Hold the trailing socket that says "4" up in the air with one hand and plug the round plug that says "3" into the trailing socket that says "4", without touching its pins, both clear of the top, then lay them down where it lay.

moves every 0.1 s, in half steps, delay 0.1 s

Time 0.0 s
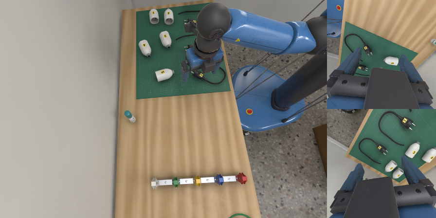C569 R528630439498600500438498421094e605594447 L518636337496600502405497470094e596603344

hold
B502504504
B507513516
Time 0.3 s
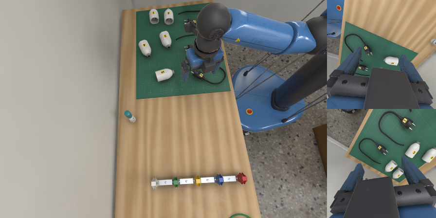C569 R528630439497600500438498421094e605594447 L518636337496600502405497470094e596603344

B513526531
B517538544
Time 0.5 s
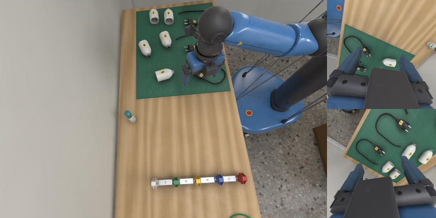C569 R525630433497600499441497419094e603594444 L518635331495600501406496467094e595603341

B521548553
B523553560
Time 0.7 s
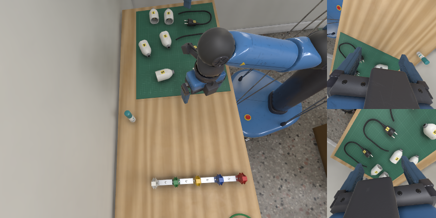C569 R515630415497600499447497415094e594594433 L517635313495600501409496460094e593603330

B524554562
B522551558
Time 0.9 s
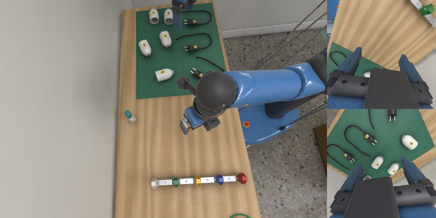C569 R504630389498600499455498411094e583594417 L516637287496600501413497451094e591603314

B519544551
B515534541
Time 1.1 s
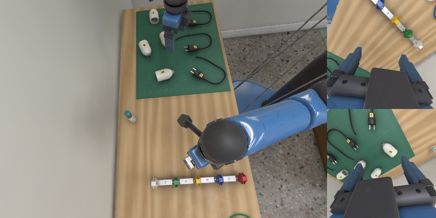C569 R498630366498600500463499407094e573594400 L518637265496600501417497444094e591603299

B511523528
B505510513
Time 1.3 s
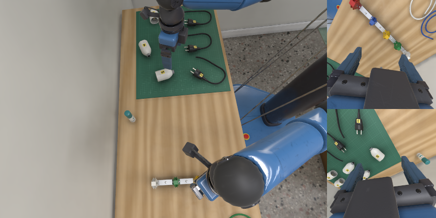C569 R496630351498600500468499405094e567594388 L521637252495600501421497439094e592603287

hold
hold
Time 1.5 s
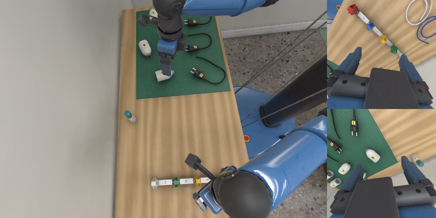C569 R495630348498600500470499405094e565594383 L522637248495600501421497438094e592603284

hold
hold
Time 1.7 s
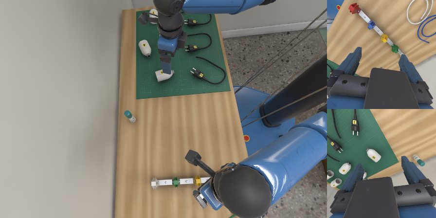C569 R495630350498600499470498405094e565594383 L522636251495600500421497438094e592603284

hold
R499500493
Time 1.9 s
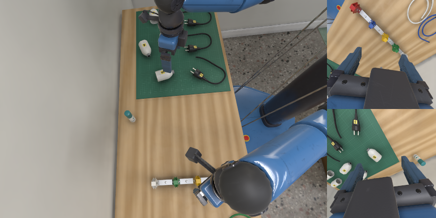C569 R495630350498600499470498405094e565594384 L522636251495600500421497438094e592603284

hold
hold
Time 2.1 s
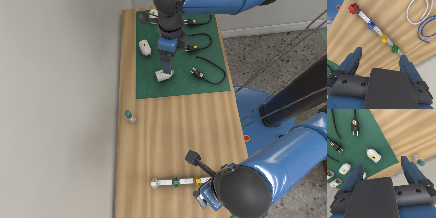C569 R495630349498600499470498405094e565594384 L522637250495600501421497438094e592603284

hold
R494502510499522502500 L494502521499514502500
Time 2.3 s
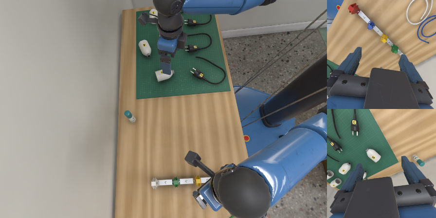C569 R495630349498600499470498405094e565594383 L522636250495600501421497438094e592603284

R485506515499544502500 L484506539497528503500
R479510520498556504500 L478510549496538505500
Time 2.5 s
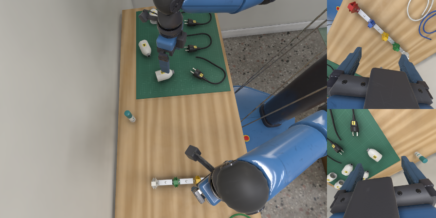C569 R494630351497600499459498409094e565594384 L521637253495600500417496444094e592604284

R476510522498560504500 L476512557496542505500
R477512525497562503500 L479512563496544505500
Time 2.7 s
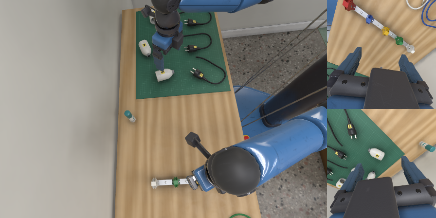C569 R492632353495600499440497420094e565594385 L518638259493600500410493457094e593604287

R478510528496564505500 L482510564496546505500
R480510528496562505500 L482508564496546505500
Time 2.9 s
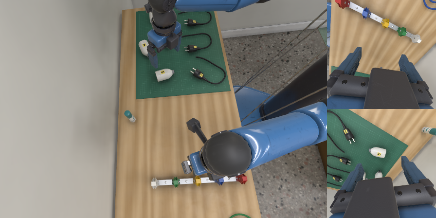C569 R489633355494600499423495437094e564594386 L516639266491600499404491474094e593605289

R480510527497562503500 L484508565496546505500
R479510526497564503500 L489510565495546507500
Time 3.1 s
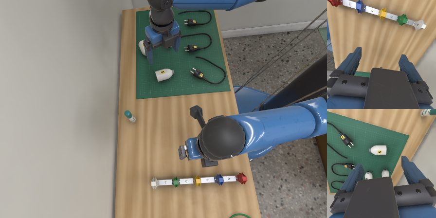C569 R487634359492600499410493457094e564594387 L514640273489599499401489491094e594605291

R479508526496564505500 L491510565495544507500
R480508528496562505500 L491510565496544505500
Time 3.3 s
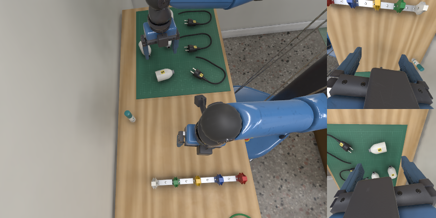C569 R484635361491600500402491480094e563594388 L512642280487599499401487509094e595605293

R480510528494562504500 L492510566496546505500
R480510528493562506500 L496508568495546507500
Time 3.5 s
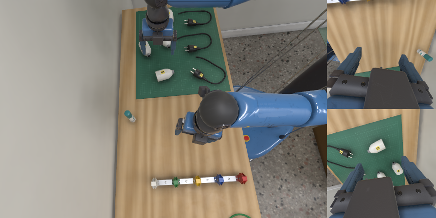C569 R482636364490599500401490504094e562594389 L511643287485599499405486526094e596606295

R482510529493564506500 L501508567495544507500
R483510530494564504500 L501508565495544507500
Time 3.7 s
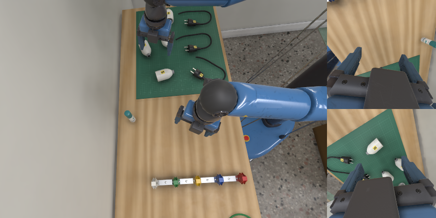C569 R479638368487599500405488528094e562594390 L511644295482598500411484543094e598606297

R483508530494562504500 L504508564495544507500
R482508529493562506500 L506508565496544505500
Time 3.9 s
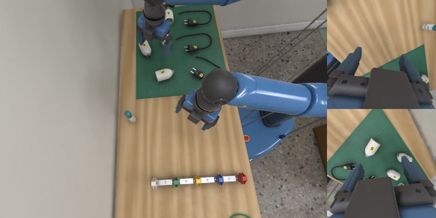C569 R478639371486599501415488551094e562594391 L511645302480598501420483558094e599607298

R483510530491562505500 L508508566495546507500
R483510532491562505500 L509508567495546507500
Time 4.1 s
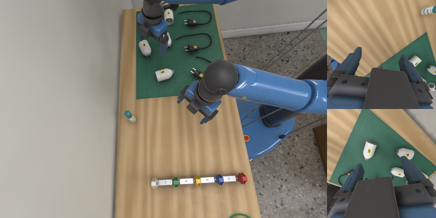C569 R476640374485599502429488570094e561594392 L511646309479598502431483571094e601607300

R483508532491562507500 L512506565495544507500
R484508533491562507500 L515506564495544507500
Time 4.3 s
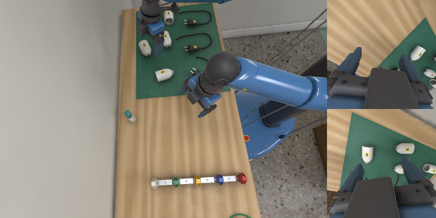C569 R473641378483599502448489585094e561594394 L512646316477597504445483582094e603607301

R487510531491562505500 L517506563494546508500
R485508531491562507500 L520506562494546508500
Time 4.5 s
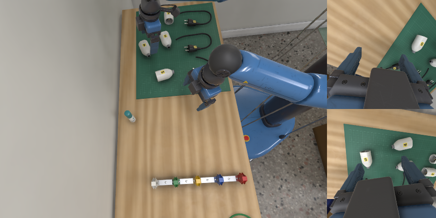C569 R472642381482598503470492595094e561594395 L514647324475597506461484591094e604607301

R484508533491562507500 L522506563494544508500
R486510533491562507500 L524506562495544507500
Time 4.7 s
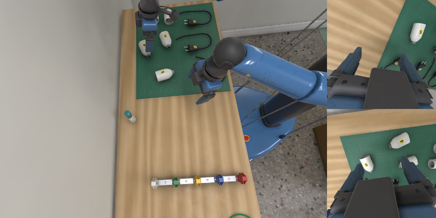C569 R470643385480598504494495600094e560594396 L516648330473596508478486596094e606608302

R488510534489562506500 L525506560494544508500
R488508534488562508500 L528506559494544508500
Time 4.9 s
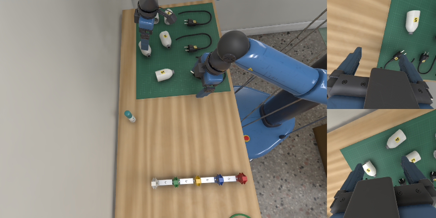C569 R468644388479598505518499598094e560594397 L519649337472595511495487599094e608608302

R488508534488562508500 L530506560494544508500
R490510535488562508500 L532504559494544508500
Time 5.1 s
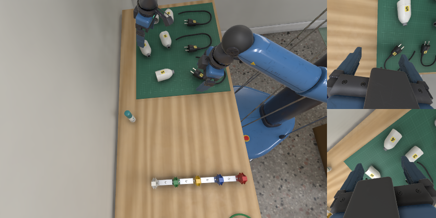C569 R467645392477597506540504591094e560594398 L522649344471595513512490599094e610608302

R488508534488562508500 L534504555494544508500
R488508534488560508500 L533506550496542509500
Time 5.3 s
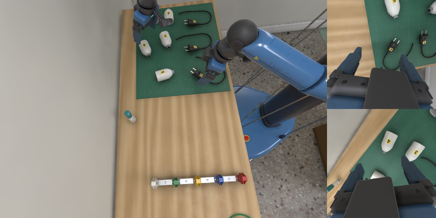C569 R466646396476597507561509579094e559594400 L525650350470594516529493596094e611608303

R491508533488558508500 L532504548496538509500
R492508529490552509500 L529502540496534509500
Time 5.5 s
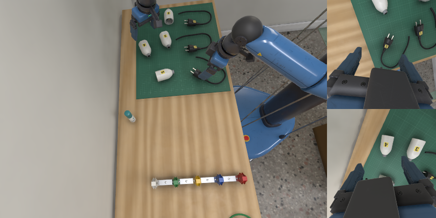C569 R464647400475597508577515563094e559593401 L529651356469593519543496590094e613609302

R495506524493542508500 L524502531497528507500
R498502514496524505500 L517502518498516504500
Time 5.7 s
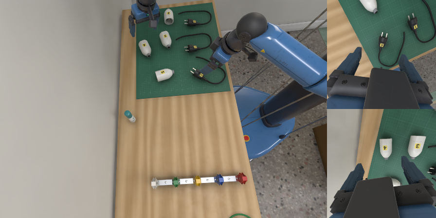C569 R464648403474596509586519547094e559593402 L532651360468593521554500584094e614609302

R500500504497508501500 L506500507
hold
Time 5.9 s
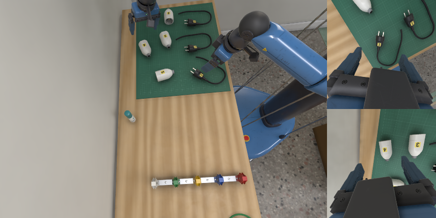C569 R463649404473596510589521540094e559593403 L533651362468592522558501581094e615609301

hold
hold
hold
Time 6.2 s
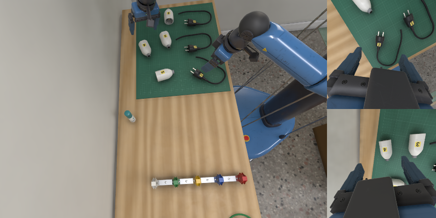C569 R463649404473596509589521540094e559593403 L533651362468592522558500582094e615609302

hold
R501498498
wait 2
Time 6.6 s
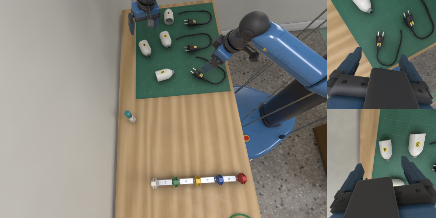C569 R463648404473596509589521540094e559593403 L533651362468592522558500582094e615609302

hold
R500504500 L500504500
R500516500e500516500 L500516500e499516502
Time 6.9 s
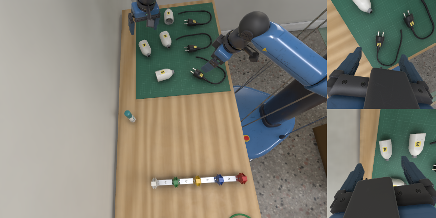C569 R463648404473596509589521540094e559593403 L533651362468592522558500582094e615609302

R500532500e500534500 L500532500e499534502
R500546500e500544500 L500544500e500542500
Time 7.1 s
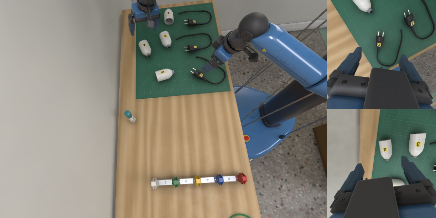C569 R463650404473596509589521540094e559595403 L533653362468592522558500582094e615610302

R500552500e500542500 L500552500e500542500
R500546500e500542500 L501548498e500540500
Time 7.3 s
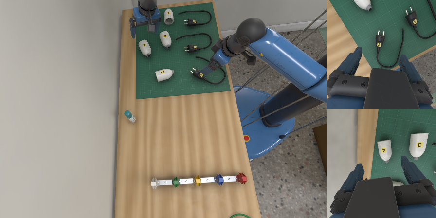C569 R463655404473596509589521540094e559599403 L533658362468592522558500582094e615615302

R500540500e500542500 L501540498e500540500
R500536500e500542500 L502536501e499540502
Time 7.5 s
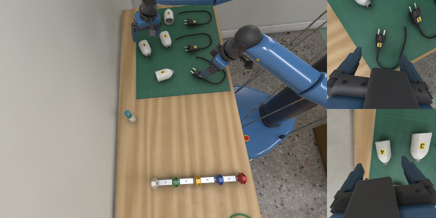C569 R463661404473596509589521540094e559604403 L533663362469592522558500582094e615619301

R500530500e500542500 L502532501e497540501
R500516500e500530500 L500516500e497530503
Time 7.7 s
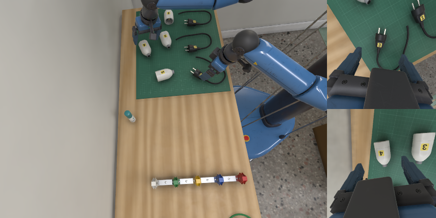C569 R463665404473596509589521540094e559608403 L533668362469592522558500582094e615624301

hold
hold
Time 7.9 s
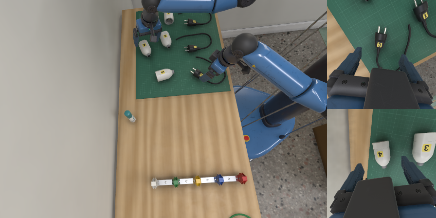C569 R463667404473596509589521540094e559612403 L533670362469592522558500582094e615628301

hold
hold
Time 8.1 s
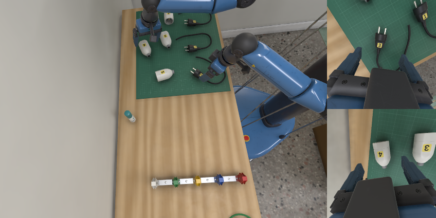C569 R463667404473596509589521540094e559612403 L533670362468592522558500582094e615628302

R500522496501502498478 L492522499500500500464
R499542491502504496500 L483542499
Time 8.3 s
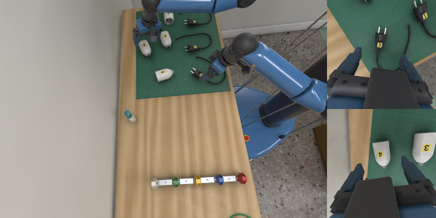C569 R463667404473596509589521540094e559612403 L533670362468592522558500582094e615627302

R494550493502504496500 L481548503
R492550499 L482546508
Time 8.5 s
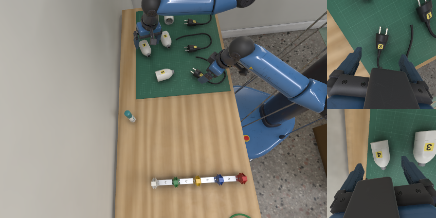C569 R463672403475596510590520539094e558611402 L531674362469592522558500582094e614627302

R490544503 L485540509
R491538505500500500500 L490534509500500500500
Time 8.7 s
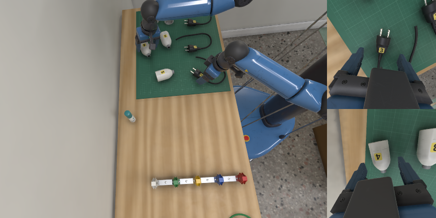C569 R462677403476596511591518538072e556610402 L529680362469592522558500582077e613627303

R494526504 L493528506
R497520503 L494520504
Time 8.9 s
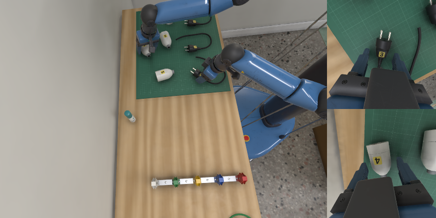C569 R461682403476596511591518538072e553608402 L528683363469592522558500582058e611627304

R497510501 L497510503
hold
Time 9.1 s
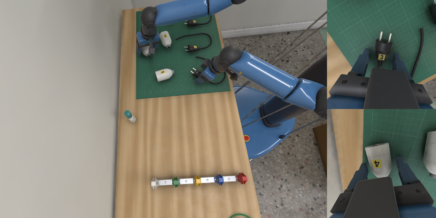C569 R461684403476596511591518538072e552607402 L527686364469593522558500582058e610627305

hold
R503500499500500500460 L500500500500500500460
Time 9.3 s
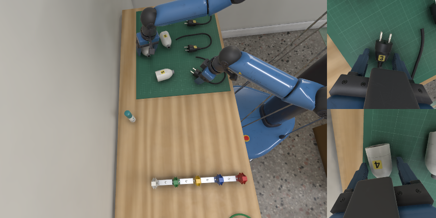C569 R460684403476596511591518538072e552607402 L527686364469592522558500582058e610627305

R500500500500500500460 L500500500500500500460
R500500500500500500460 L500500500500500500460
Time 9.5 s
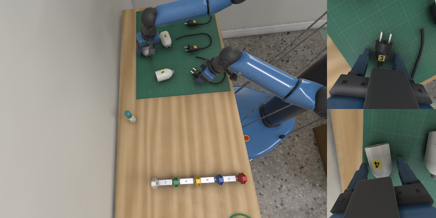C569 R461685403476596511591518538072e552607402 L527686364469592522558500582058e610627305

R500498500500500500460
R500500500500500500460
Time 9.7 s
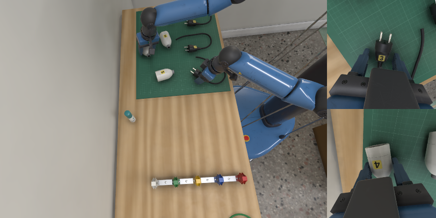C569 R460684403476596511591518538050e552607402 L527686364469592522558500582053e610627305

R500500500500500500490 L500500500500500500460
R500500500500500500490 L500500500500500500468
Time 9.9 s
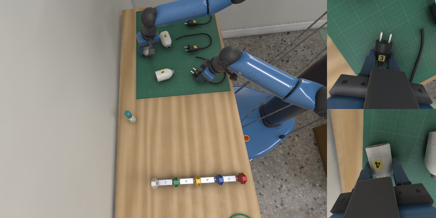C569 R460684403476596511591518538049e552607402 L527686364469592522558500582032e610627305

R500500500500500500490
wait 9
R496474500 L499482502
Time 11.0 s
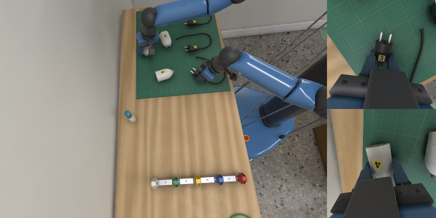C569 R460684403476596511591518538049e552607402 L527686364469592522558500582031e610627305

R493444497 L497464503
R497424486503492499500 L497450503
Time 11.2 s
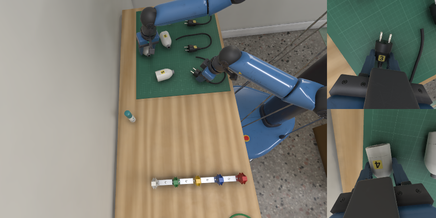C569 R460683403476596511591518538049e552607402 L527685364469593522558500582031e610627305

R507420468503482499500 L498442499
R514438445503468499500 L495438491497502501500
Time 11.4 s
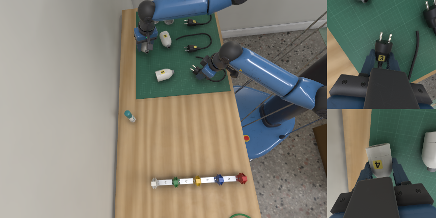C569 R460674402476596511590518540049e553608401 L526680364469592522558500582031e610627305

R521462427505458498500 L491438481497506501500
R524476419505452498500 L483446463495512502500
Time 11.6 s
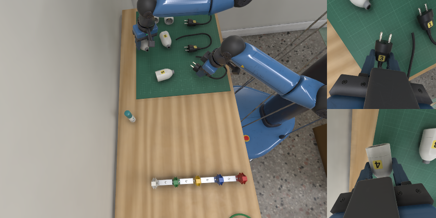C569 R461667397475596509585517550049e555610400 L526673364469593521558501581031e609627305

R526484422505452498500 L476460449490516503500
R527488423507452499500 L474470442490520504500
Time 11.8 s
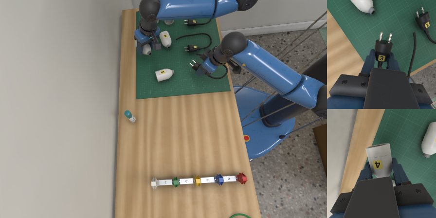C569 R464664388474596507574516565049e558611397 L524667360469593521562503578031e609627305

R531490424507452499500 L476476436490520504500
R534490428504452500500 L478480433490520504500
